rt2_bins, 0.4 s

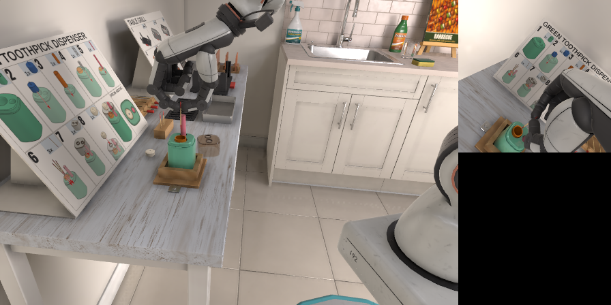R 465 -333 970, 10 -1 -99, 98 -17 10, 0, tips 24 55 154, 27 76 157, 9 62 103, -14 57 92, -30 56 83. Camera 544 266 1208, -27 -84 -48, -96 27 6

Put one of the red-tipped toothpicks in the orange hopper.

0 128 128 125 128 128 128 255 128 128 128 128 128 128 128 128 128 128 128 128 128 128 128
